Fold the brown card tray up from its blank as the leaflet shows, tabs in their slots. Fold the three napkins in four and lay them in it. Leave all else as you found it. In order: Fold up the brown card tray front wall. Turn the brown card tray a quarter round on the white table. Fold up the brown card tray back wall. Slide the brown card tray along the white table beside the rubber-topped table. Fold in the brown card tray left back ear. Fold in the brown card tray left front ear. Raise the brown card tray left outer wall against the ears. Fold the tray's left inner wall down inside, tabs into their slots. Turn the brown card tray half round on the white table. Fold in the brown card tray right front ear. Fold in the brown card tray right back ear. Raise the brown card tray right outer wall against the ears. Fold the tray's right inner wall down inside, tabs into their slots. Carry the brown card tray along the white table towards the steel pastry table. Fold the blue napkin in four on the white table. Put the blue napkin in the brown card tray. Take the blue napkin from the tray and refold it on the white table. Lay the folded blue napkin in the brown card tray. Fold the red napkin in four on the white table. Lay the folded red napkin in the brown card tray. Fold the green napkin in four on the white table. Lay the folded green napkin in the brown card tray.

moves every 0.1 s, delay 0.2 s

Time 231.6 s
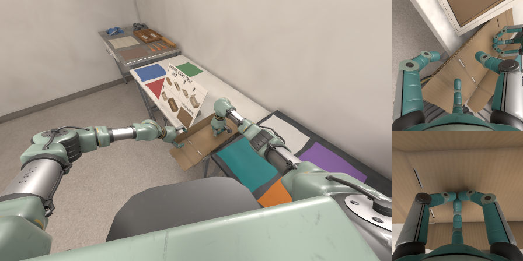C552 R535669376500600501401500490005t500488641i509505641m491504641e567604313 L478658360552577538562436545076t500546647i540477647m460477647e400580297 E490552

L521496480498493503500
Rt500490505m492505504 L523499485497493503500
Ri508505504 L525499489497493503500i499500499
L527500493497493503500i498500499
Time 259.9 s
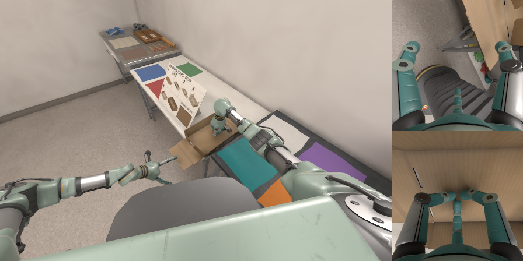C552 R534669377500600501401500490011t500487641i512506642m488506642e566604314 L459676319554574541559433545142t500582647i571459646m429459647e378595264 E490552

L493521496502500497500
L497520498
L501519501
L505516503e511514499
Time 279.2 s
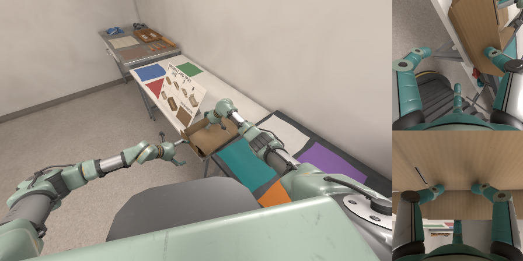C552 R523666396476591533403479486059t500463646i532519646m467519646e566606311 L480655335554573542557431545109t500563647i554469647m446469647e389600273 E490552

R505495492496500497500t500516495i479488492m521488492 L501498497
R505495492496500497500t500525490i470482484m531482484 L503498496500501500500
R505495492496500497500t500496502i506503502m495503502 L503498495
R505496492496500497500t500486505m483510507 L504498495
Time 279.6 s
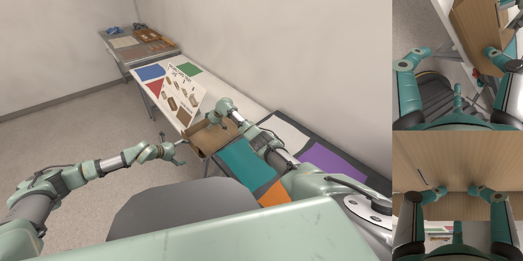C552 R525666393478593529403482487039t500471645i523513644m476514644e566605311 L480655335554572542557431545109t500563647i554469647m446469647e389600273 E490552

R505496493496500497500i522515509m478513508 L504498494501501499500
R505496493496500497500i509506503m491505502 L504498494
R505496493496500497500m499501500 L504498494501501499500
R505496492496500497500m503499499 L504498495
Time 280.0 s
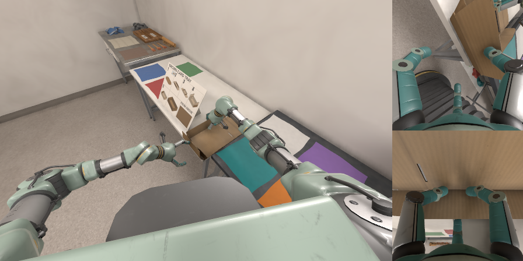C552 R526665391482595525402484487047t500469646i526515646m472516647e566604312 L481655334555572542557431544109t500563647i554469647m446469647e389601273 E490552

R505496492496500497500 L504498495500501500500
R505496492496500497500i499500500 L504498495501501500500
R505496493496500497500m501499500 L504498495501502500500
R505496492496500497500 L504499494
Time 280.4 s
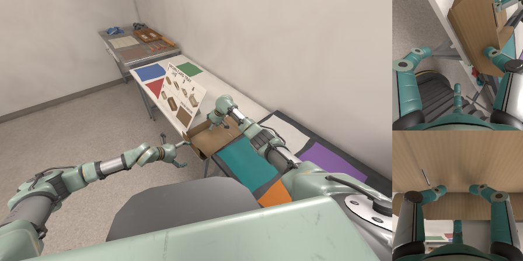C552 R528664389485597520402487488051t500467646i529517647m471517647e567603313 L482655332556572542557430543109t500563647i554469647m446469647e389601272 E490552

R505496492496500497500 L504498494
R504496492497500497500 L504498494500501499500
Rm503498499
R502497496
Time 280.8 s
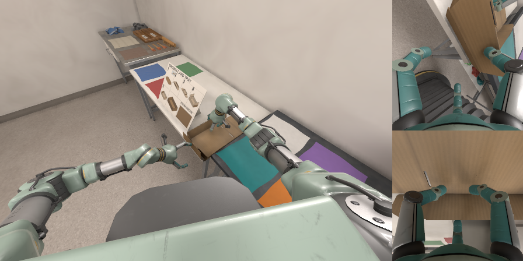C552 R530664387488598516401490489051t500467646i529517647m469517647e567603313 L483655331557571542558430542109t500563647i554469647m446469647e389602272 E490552

Rm504498499
hold
Rm504498499
Rm504498498
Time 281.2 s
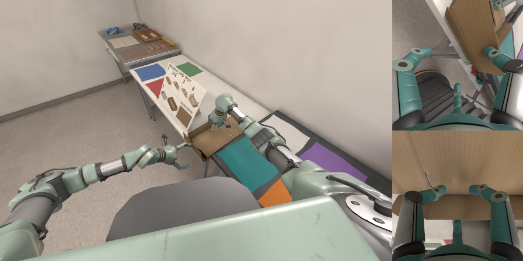C552 R530663386490598514401491489051t500467646i529517647m470517647e567602313 L484654330557571541557429542109t500563647i554469647m446469647e389602272 E490552

Rm505498498
hold
L500498498
hold
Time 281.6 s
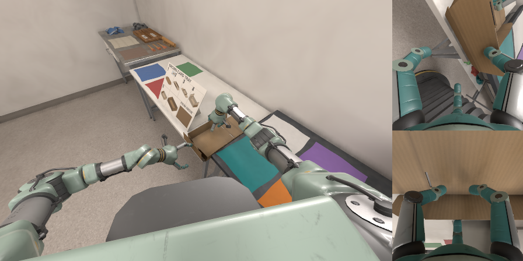C552 R530663386490599514401491489050t500467646i529517647m471517646e567602313 L484654330557571541557429542109t500563647i554469647m446469647e389602272 E490552

hold
L500499498
Rm503498500
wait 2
R500498499t500504500i496497500m501500500
R499498500m499501500
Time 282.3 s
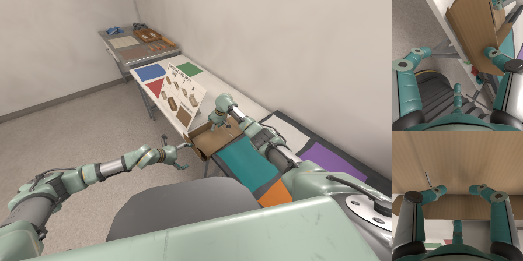C552 R530663386490599514401491489050t500467646i529517647m472516647e567602313 L484654330557571541557429542109t500563647i554469647m446469647e389602271 E490552

Rt500504500i495497500
R498497501t500504500i495497500
Rt500504500i495497500
R499497501t500504500i495497500
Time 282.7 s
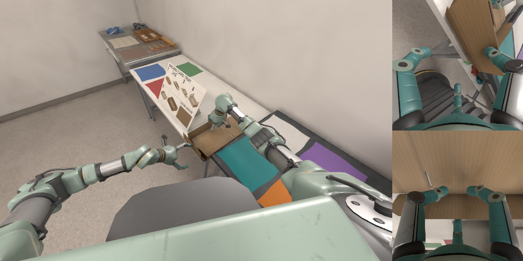C552 R530663386490599514401491489044t500471646i524514647m471517647e566602314 L484654330557571541557429542109t500563647i554469647m446469647e389602271 E490552

R499498500t500504500i495497500
R499498500t500504500i495497500
R499498500t500504500i495497500
R499497500t500504500i495497500
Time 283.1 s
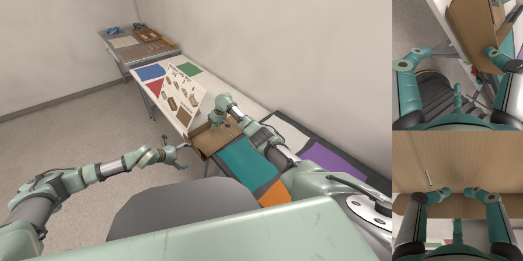C552 R530663387490599514401491489038t500476646i519511647m470517647e566602314 L484654330557571541557429542109t500563647i554469647m446469647e389602271 E490552

R499497501t500504501i495497500
R499497501500501500500t500504501i495497500
R499498501t500505500i495497500
R499498500t500506500i495497500
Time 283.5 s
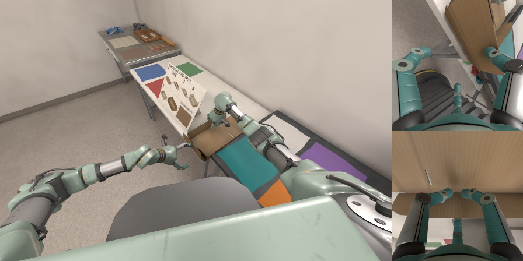C552 R529663387490599514401491489029t500481647i513507647m470517647e565601315 L484654330557571541557429542109t500563647i554469647m446469647e389602271 E490552

Rt500506500i495497500
Rt500506500i494497500
Rt500506499i495497499
Rt500506499i497498499
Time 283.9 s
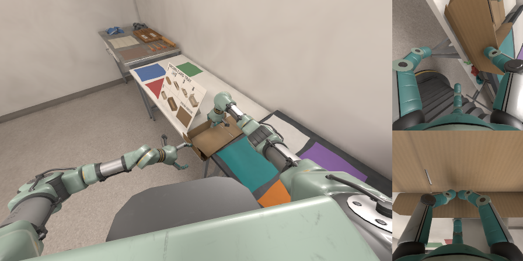C552 R529663388490599514401491490020t500488647i507504647m470517647e564601315 L484654330557571541557429542109t500563647i554469647m446469647e389602271 E490552

Rt500503499i496497498m503498500
Rt500504498i494496497m506497499
Rt500504500i499498499m505497500
Rt500504498i496496497m503498499
Rt500504498i495496497m503498499
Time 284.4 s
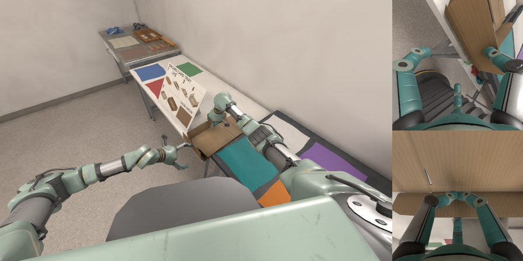C552 R529663388490599514401491490014t500492647i504504647m472516647e564601315 L484654330557571541557429542109t500563647i554469647m446469647e389602271 E490552

Rt500505497i493494496m504498498
Rt500505498
Ri494495497
Rt500504498i495495497
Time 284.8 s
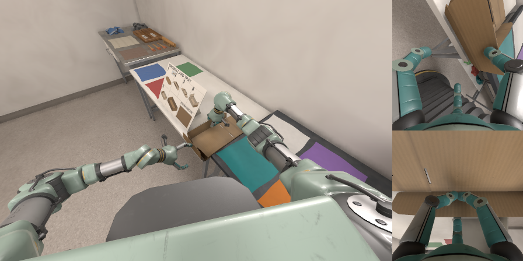C552 R529663388490599514401491490012t500493647i503504647m474515646e564601315 L484654330557571541557429542109t500563647i554469647m446469647e389602271 E490552

hold
hold
hold
Ri495495497
Rt500503498i495496497
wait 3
Rt500503498
hold
hold
Ri496496497
Ri496497497
hold
Rt500502498
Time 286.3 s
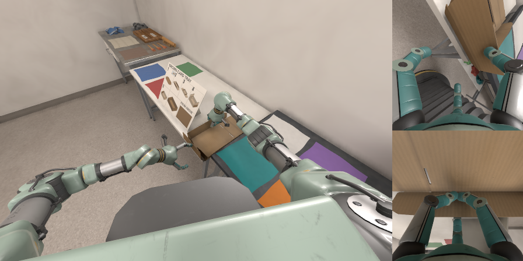C552 R529663388490599514401491490012t500493646i503505647m474514646e564601315 L484654330557571541557429542109t500563647i554469647m446469647e389602271 E490552

hold
hold
hold
hold
hold
Ri497497498
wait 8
Ri497498498
hold
Rt500502499
R499498499
R499498500
R498498501
R497498502
R497498502
R497498503500499500500i498498498
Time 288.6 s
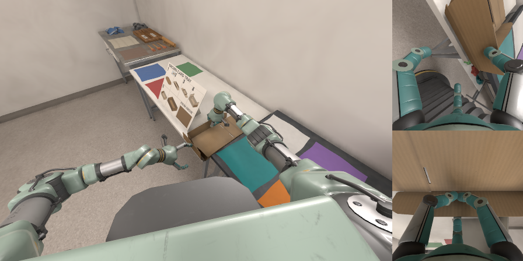C552 R529663388490599514401491490012t500492645i503505647m475514645e563600315 L484654330557571541557429542109t500563647i554469647m446469647e389602271 E490552

R498498502
R498498502
R497498502
R497498503
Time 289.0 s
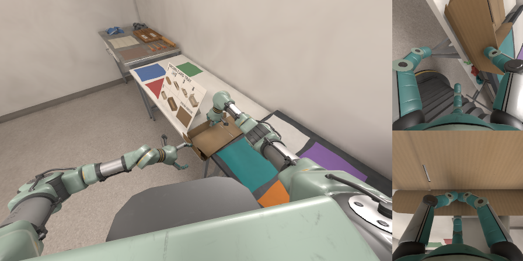C552 R527663390490599514401491489011t500492645i503505646m476514645e562599317 L484654330557571541557429542109t500563647i554469647m446469647e389602271 E490552

R497498502
R497498502
R498498501
hold
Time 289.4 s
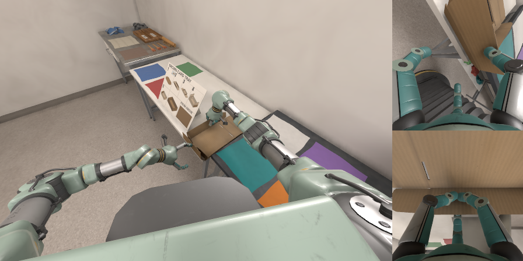C552 R527663391490599514401491489011t500492645i503505646m476514645e560598318 L484654330557571541557429542109t500563647i554469647m446469647e389602271 E490552

hold
hold
hold
hold
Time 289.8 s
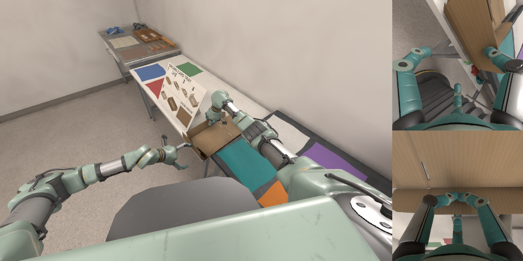C552 R526663392490599514401491489011t500492645i503505646m476514645e558597318 L484654330557571541557429542109t500563647i554469647m446469647e389602271 E490552

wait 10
Rt500503499
hold
hold
Rt500502499
hold
hold
hold
hold
hold
Rt500499500i500499499
Rt500490501i509504501m500500501
Rt500479501i520510501m499501501
Rt500478501i522511501
Rt500486500i516508500m499501501
hold
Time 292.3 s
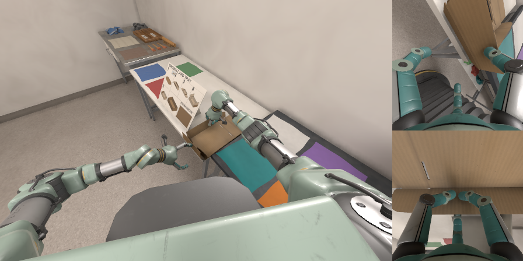C552 R526663392490599514401491489022t500483646i510509647m476514646e559597318 L484654330557571541557429542109t500563647i554469647m446469647e389602271 E490552

Rt500499500i503501500
hold
Rt500504500i496497500m504497500
hold
Rt500505500i496497500m504497500
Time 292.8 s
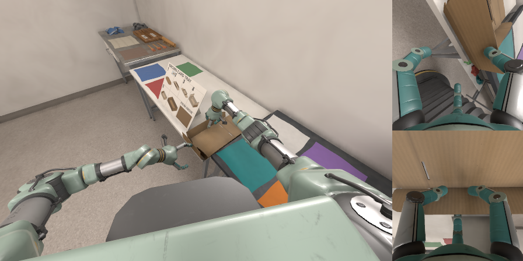C552 R526663392490599514401491489044t500469647i526516647m475515647e559597318 L484654330557571541557429542109t500563647i554469647m446469647e389602271 E490552

Rt500505500i495496500m505497500
Rt500505500m505498500
Rt500505500i495497500m505498500
Rt500505500i495497500m505497500
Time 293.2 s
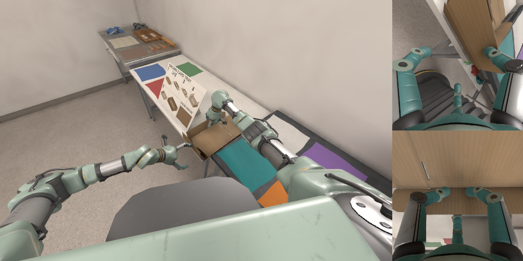C552 R526663392490599514401491489033t500475647i521513647m480512647e559597318 L484654330557571541557429542109t500563647i554469647m446469647e389602271 E490552

Rt500505500i495497500m501500500
Rt500505500i495497499m500500499
Rt500505500i495497499
Rt500505500i495497500
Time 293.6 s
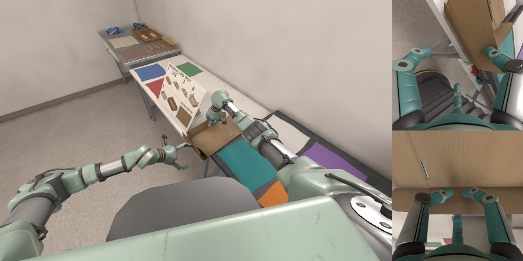C552 R526663392490599514401491489021t500481647i516509647m483510647e559597318 L484654330557571541557429542109t500563647i554469647m446469647e389602271 E490552

Rt500505500
Rt500505500i496498500
Rt500505500i495497500
Rt500505500i495497500
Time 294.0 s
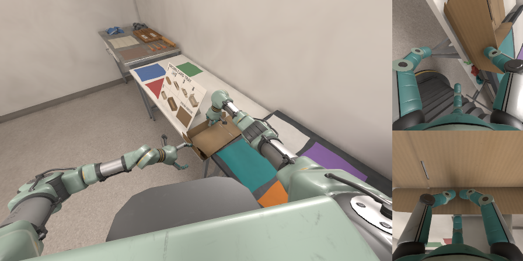C552 R526663392490599514401491489014t500487647i510506647m482510647e559597318 L484654330557571541557429542109t500563647i554469647m446469647e389602271 E490552

Rt500505500i495497500
Rt500502498i496498497m504498498
Rt500503498i496497496m505497498
Rt500502498
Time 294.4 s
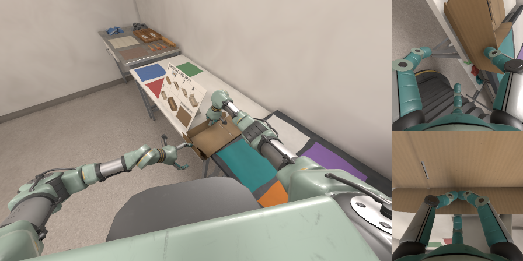C552 R526663392490599514401491489008t500493647i506504648m482510647e559597318 L484654330557571541557429542109t500563647i554469647m446469647e389602271 E490552

Rt500504499i496496498m505498499
Rm504498499
hold
hold
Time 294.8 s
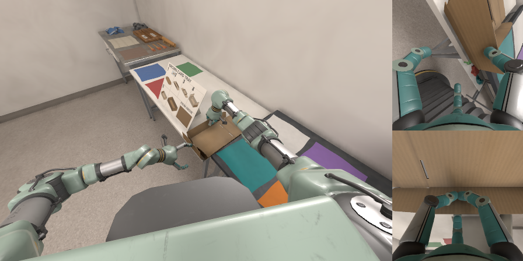C552 R526663392490599514401491489005t500493646i506504646m484509646e559597318 L484654330557571541557429542109t500563647i554469647m446469647e389602271 E490552

Ri495496497
hold
Rt500503498i495497497
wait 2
R500498499i496497497
R499498500
R498498501
Ri496498498
Rt500502499
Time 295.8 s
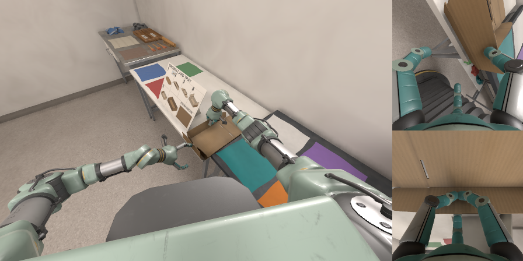C552 R526663392490599514401491489005t500493646i506504647m485508646e558597318 L484654330557571541557429542109t500563647i554469647m446469647e389602271 E490552

R500498499
hold
hold
hold
hold
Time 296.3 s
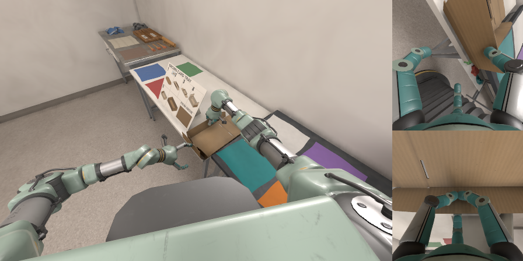C552 R525663393490599514401491489005t500493646i506504647m485508646e557596319 L484654330557571541557429542109t500563647i554469647m446469647e389602271 E490552

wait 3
Rt500497499i500501499m502499499
Rt500490500i508505500m499501500
Rt500485500i512508500m497502500
Ri512507501m496502501
Rt500494500
R500498498i503501500m499501500
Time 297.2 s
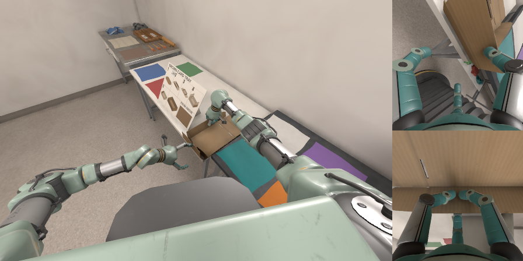C552 R525663393490599514401491489016t500484646i512508646m484509646e557596319 L484654330557571541557429542109t500563647i554469647m446469647e389602271 E490552

R499498499
R499498500501501500500
R498497501
R498497502t500501500i500499500
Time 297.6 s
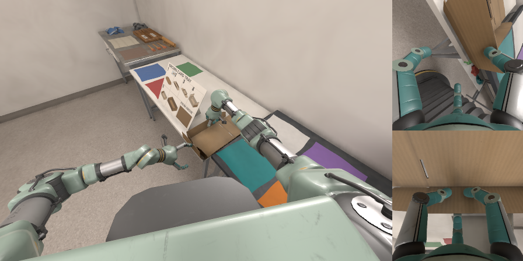C552 R525663393490599514401491489027t500478646i519511647m482510646e557596319 L484654330557571541557429542109t500563647i554469647m446469647e389602271 E490552

hold
hold
hold
Rt500503500i496498500m503498500
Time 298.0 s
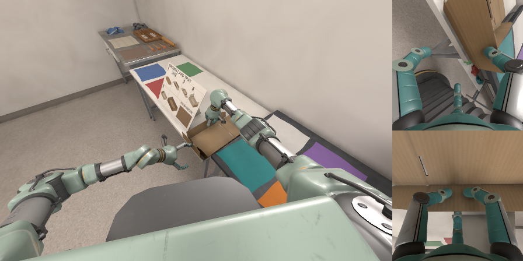C552 R524662394490598515401491490026t500479646i519511647m482511646e556595319 L484654330557571541557429542109t500563647i554469647m446469647e389602271 E490552

Rt500504500
Rt500504500i495498500m503498500
Rt500504500i495498500m504498500
Rt500504501i495497500
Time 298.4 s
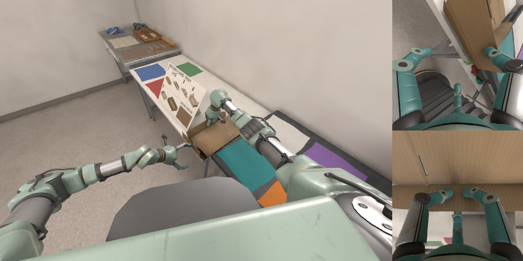C552 R524662394490598515401491490021t500481646i517509647m484509646e556595319 L484654330557571541557429542109t500563647i554469647m446469647e389602271 E490552

Rt500504500i495497499m504498500
Rt500505500i495497499m504498500
Rt500506500i495497500m499500500
Ri495498500m499500500
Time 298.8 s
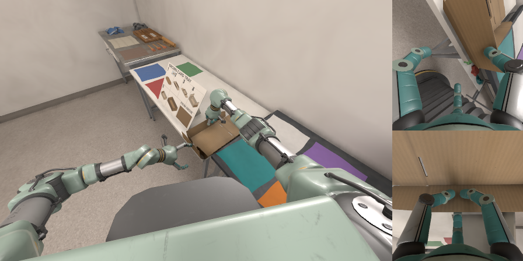C552 R525662394490598515401491490012t500486647i512506647m487508646e556595319 L484654330557571541557429542109t500563647i554469647m446469647e389602271 E490552

Rt500505500i494498500
Rt500501499i497499498m503499499
Rt500508496i489495493m512493494
Rt500514491i481490486m520489488
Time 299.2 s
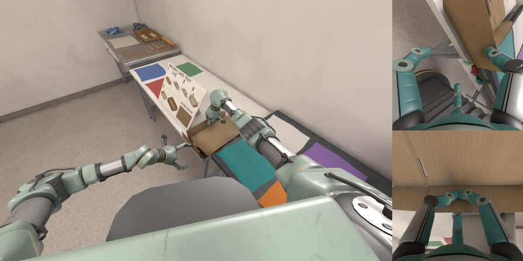C552 R525662394490598515401492490007t500491647i509504647m486508647e556595320 L484654330557571541557429542109t500563647i554469647m446469647e389602271 E490552

Rt500512493i483492489m517490490
Rt500512493i482491488m518490489
Rt500512492i482491487m518490488
hold
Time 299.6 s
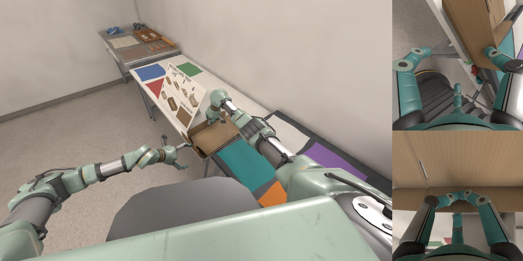C552 R525662394490598514401492490001t500494645i507503646m489506646e556595320 L484654330557571541557429542109t500563647i554469647m446469647e389602271 E490552

Rm518490489
hold
Ri482491488
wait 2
R501499497t500513493
R502499495
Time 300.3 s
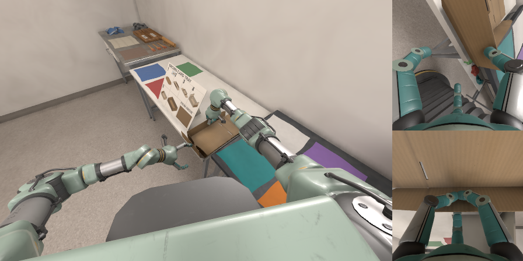C552 R525662394490598514401492490001t500494645i507503646m490505645e556595320 L484654330557571541557429542109t500563647i554469647m446469647e389602271 E490552

R504499493
R504499491500500501500
R505499491t500513492i481490486m518490488
R505499491t500515491i478488484m520489486
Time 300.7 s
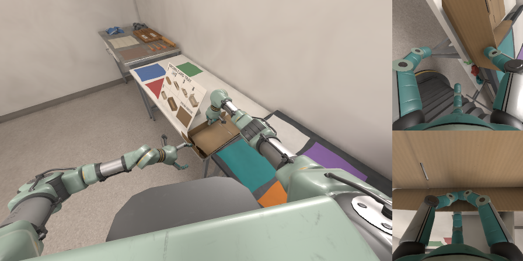C552 R525662393490598515401492490000t500494645i507503646m490505645e557596319 L484654330557571541557429542109t500563647i554469647m446469647e389602271 E490552

R505499491t500517489i476487482m523487484
R505499491t500516490i478488483m521488485
R505499491t500513492i481490486m518490488
R504499492500499500500t500515490i479488484m520489486
